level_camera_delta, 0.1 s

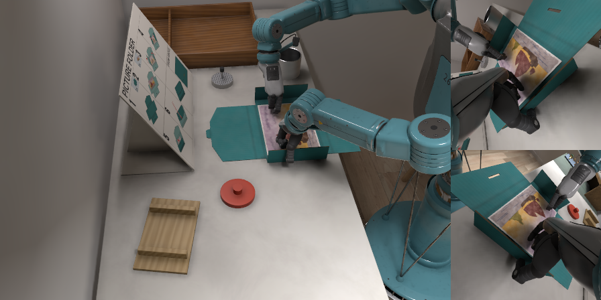R 126 924 1118, -2 97 23, 9 23 -97, 30, tips 16 15 107, 16 76 107, 6 43 74. L 141 923 899, -20 95 -24, 13 -22 -97, 31, tips 16 -14 107, 16 -76 107, 6 -44 74. Base. Camera 931, -1 71 71, 100 2 0

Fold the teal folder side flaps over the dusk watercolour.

R500504495496500500499t500501500i500502501m500500500 L500504505503500500499t500499500i500497501m500500500 B500500500
